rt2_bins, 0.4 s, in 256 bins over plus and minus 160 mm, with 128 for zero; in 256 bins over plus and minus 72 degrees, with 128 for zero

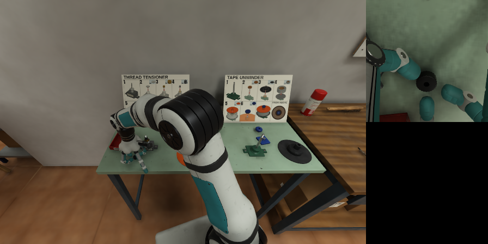R 522 263 10, 0 0 -100, -8 100 0, 35, tips 0 -25 132, 106 -35 135, 15 20 133, -15 21 132, -113 -36 129. Base. Head -17 41. Camera 22 163 645, 72 -22 -66, -30 -96 0

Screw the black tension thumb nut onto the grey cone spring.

0 128 128 123 128 128 128 203 128 130 128 131 127 125 127 126 128 129 127 128 128 128 128 128 128 128 128 128
